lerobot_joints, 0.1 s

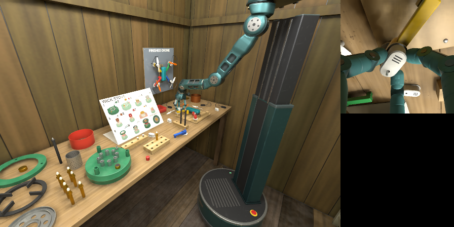R joints 42 24 57 -34 -54 -119, 412 -361 857, 5 -2 -100, -3 100 -2, 25, tips 0 -23 152, 17 10 152, -17 10 152. Torso joints 822. Base. Camera 594 871 1352, -8 -91 -40, -100 8 1
{"j1.pos": 41.9, "j2.pos": 24.4, "j3.pos": 57.0, "j4.pos": -33.8, "j5.pos": -53.7, "j6.pos": -119.3, "grip.pos": 17, "thumb_x.pos": 0.0, "thumb_y.pos": -22.7, "thumb_z.pos": 152.2, "index_x.pos": 17.3, "index_y.pos": 10.0, "index_z.pos": 152.3, "middle_x.pos": -17.5, "middle_y.pos": 10.1, "middle_z.pos": 152.1, "t1.pos": 821.6, "forward.pos": 0.0, "left.pos": 0.0, "turn_left.pos": 0.0}

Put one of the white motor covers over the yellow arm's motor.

{"j1.pos": 41.9, "j2.pos": 24.3, "j3.pos": 57.2, "j4.pos": -33.7, "j5.pos": -53.8, "j6.pos": -119.3, "grip.pos": 17, "thumb_x.pos": 0.0, "thumb_y.pos": -23.7, "thumb_z.pos": 152.2, "index_x.pos": 18.3, "index_y.pos": 10.0, "index_z.pos": 152.3, "middle_x.pos": -18.5, "middle_y.pos": 10.1, "middle_z.pos": 152.1, "t1.pos": 821.6, "forward.pos": 0.1, "left.pos": 0.0, "turn_left.pos": 0.0}
